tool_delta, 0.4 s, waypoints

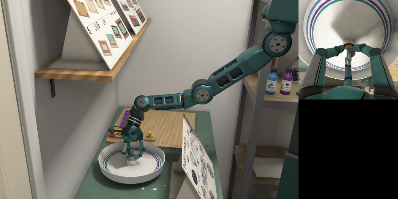R -69 792 1238, -2 100 0, 61 1 79, 26, tips 0 -19 152, 20 12 152, -19 11 152. Base. Camera 869, 0 39 92, 100 -1 0

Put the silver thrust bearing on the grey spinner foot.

R500500500500500500497t500499500i501500500m499500500 B500500500
